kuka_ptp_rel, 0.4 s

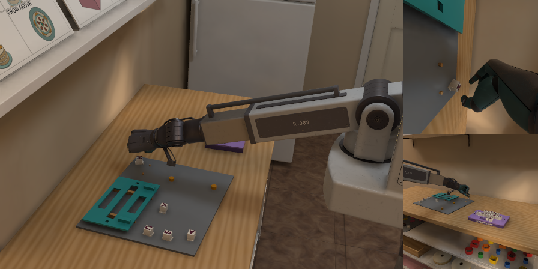R joints -4 71 124 -54 -21 -2, 787 -30 860, 39 -67 -63, 86 51 0, 17, tips 16 22 122, 15 73 123, 6 36 87, -9 32 78, -18 33 70. Torso joints 699. Base. Camera 37 1384 1753, 31 -83 -46, -93 -37 5

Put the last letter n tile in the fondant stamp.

PTP_REL {A1 5.31, A2 3.29, A3 9.8, A4 50.38, A5 -4.85, A6 -38.47}
GRIP(16.4)
